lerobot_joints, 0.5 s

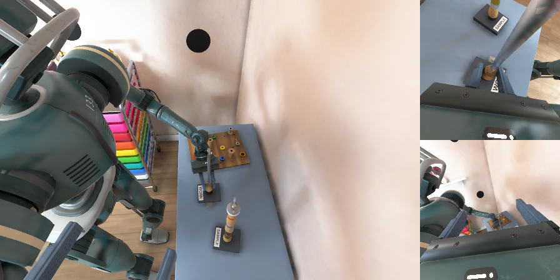R joints 35 47 23 120 -48 84 -17, 318 -230 1358, 13 99 -7, 99 -13 0, 110. L joints -1 39 -28 100 -110 50 -56, 378 151 788, 25 -65 -72, -93 -37 1, 31. Torso joints 476. Camera 427 -281 1626, -7 63 -77, 99 11 0
{"right_j1.pos": 35.1, "right_j2.pos": 46.9, "right_j3.pos": 23.0, "right_j4.pos": 120.0, "right_j5.pos": -48.1, "right_j6.pos": 83.8, "right_j7.pos": -17.1, "right_grip.pos": 100, "left_j1.pos": -0.8, "left_j2.pos": 39.0, "left_j3.pos": -28.2, "left_j4.pos": 100.3, "left_j5.pos": -110.4, "left_j6.pos": 50.1, "left_j7.pos": -55.6, "left_grip.pos": 28, "t1.pos": 476.0}

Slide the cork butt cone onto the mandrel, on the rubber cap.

{"right_j1.pos": 35.1, "right_j2.pos": 46.8, "right_j3.pos": 23.0, "right_j4.pos": 120.0, "right_j5.pos": -48.1, "right_j6.pos": 83.8, "right_j7.pos": -17.1, "right_grip.pos": 100, "left_j1.pos": -0.4, "left_j2.pos": 37.0, "left_j3.pos": -29.6, "left_j4.pos": 95.3, "left_j5.pos": -109.7, "left_j6.pos": 48.2, "left_j7.pos": -59.6, "left_grip.pos": 0, "t1.pos": 476.0}
